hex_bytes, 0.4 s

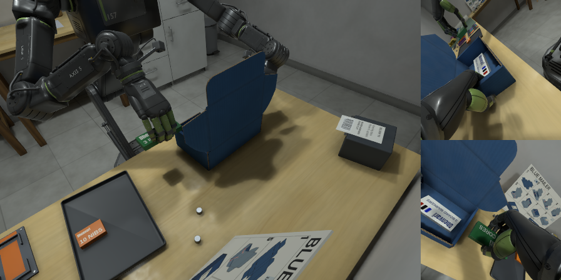R -145 414 473, -1 100 0, 69 0 -73, 40, tips 16 18 124, 21 73 126, 4 73 125, -13 72 122, -27 69 109. L 89 527 654, -2 100 -5, 77 4 63, 3, tips 17 -46 121, 21 -64 125, 4 -64 124, -13 -63 121, -27 -64 109. Base. Camera 1327, -3 70 72, 100 5 0

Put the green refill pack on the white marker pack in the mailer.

DBB8FD81680A7FA82CBD97EB8057FA800800800800800800800800800800800800800805801800800800FFF800800800800800800800800800800800800800800800800800800
